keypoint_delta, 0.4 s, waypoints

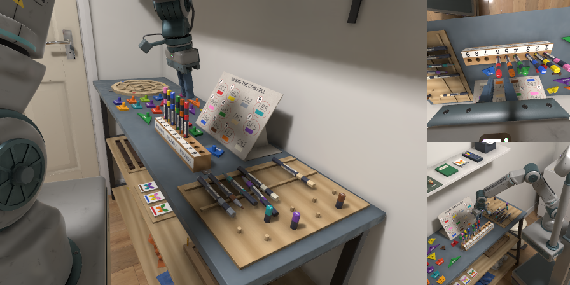R -60 207 744, 18 98 11, -50 0 87, 21. Base. Camera 391, 3 43 90, 100 -7 0

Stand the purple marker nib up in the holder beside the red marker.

R573516445466506486450506460 B500500500
